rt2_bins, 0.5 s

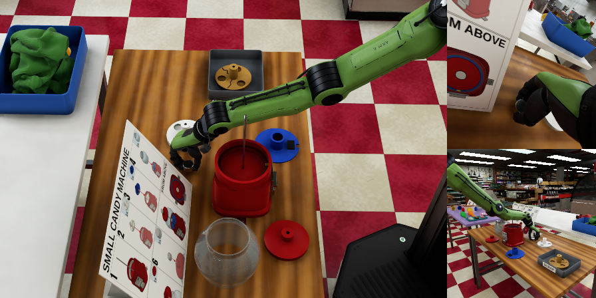R 616 -416 18, -4 13 -99, 67 -73 -13, 25, tips 15 26 124, 24 66 125, 6 67 125, -10 40 61. Base. Camera 991 616 1406, -27 -58 -77, -91 41 1

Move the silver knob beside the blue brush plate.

0 121 126 162 128 128 109 227 128 128 128 128 128 128 128 128 128 128 129 125 128 128 128
